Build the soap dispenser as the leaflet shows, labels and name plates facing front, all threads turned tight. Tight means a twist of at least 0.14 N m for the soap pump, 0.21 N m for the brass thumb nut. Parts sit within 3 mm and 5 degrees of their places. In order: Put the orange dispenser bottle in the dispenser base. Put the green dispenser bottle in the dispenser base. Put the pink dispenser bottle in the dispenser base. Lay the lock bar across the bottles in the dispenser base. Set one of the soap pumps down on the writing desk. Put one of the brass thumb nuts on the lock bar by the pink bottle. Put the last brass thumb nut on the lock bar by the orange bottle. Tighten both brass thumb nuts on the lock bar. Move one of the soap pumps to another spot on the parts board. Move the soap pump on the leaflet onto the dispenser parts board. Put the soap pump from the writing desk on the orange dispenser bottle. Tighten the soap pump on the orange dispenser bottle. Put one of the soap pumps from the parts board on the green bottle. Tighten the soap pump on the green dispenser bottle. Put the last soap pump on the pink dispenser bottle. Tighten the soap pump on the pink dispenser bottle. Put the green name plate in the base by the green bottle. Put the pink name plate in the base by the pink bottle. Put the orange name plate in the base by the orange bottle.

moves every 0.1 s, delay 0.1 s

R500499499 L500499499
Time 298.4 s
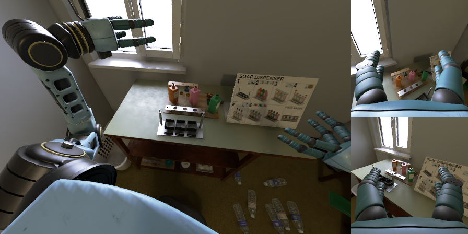C551 R594573303459510591590492542112t519434631i519566631m481566631r481434631e584612201 L467525354561507579580493440112t519566631i519434631m481434631r481566631e418595304

R500493499
R500483499
R500470499
R499458499
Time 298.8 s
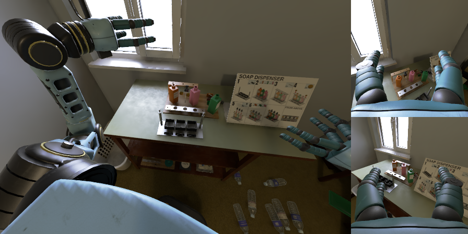C551 R594569303459510590590492542112t519434631i519566631m481566631r481434631e585612201 L467524354561507579580493440112t519566631i519434631m481434631r481566631e418595304

R499451499
R499450498
R500457498
R500466498
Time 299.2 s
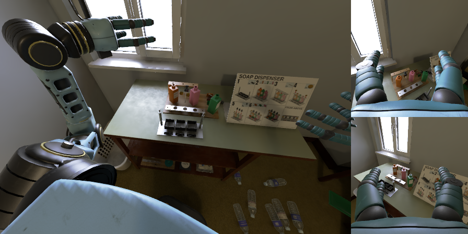C551 R594552303459510590590492542112t519434631i519566631m481566631r481434631e596606207 L467524354561507579580493440112t519566631i519434631m481434631r481566631e418595304

R500478499e511491511 L499500498
hold
R499496499
hold
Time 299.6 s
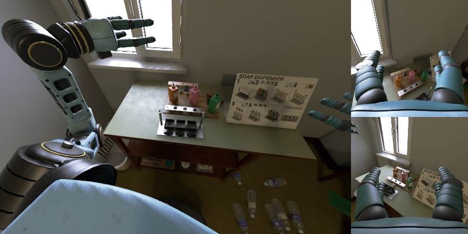C551 R594545303459510590590492542112t519434631i519566631m481566631r481434631e601601211 L467525354561507579580493440112t519566631i519434631m481434631r481566631e418595304

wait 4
R500499498
hold
hold
hold
R499500499 B501500501
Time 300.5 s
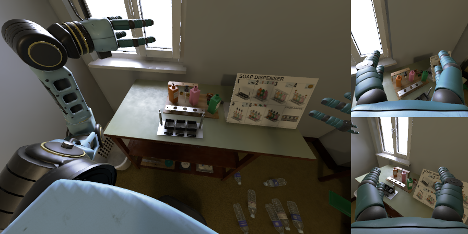C551 R594545303459510591590492542112t519434631i519566631m481566631r481434631e601601211 L467525354561507579580493440112t519566631i519434631m481434631r481566631e418595304

B508502509
B519506521
B532510535
B542513546
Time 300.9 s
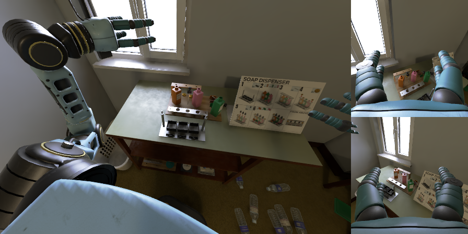C550 R594545303459509591590492542112t519434631i519566631m481566631r481434631e600601210 L467524354561507579580494440112t519566631i519434631m481434631r481566631e419595305

B549516553
B551517556
B550517556
B546515551
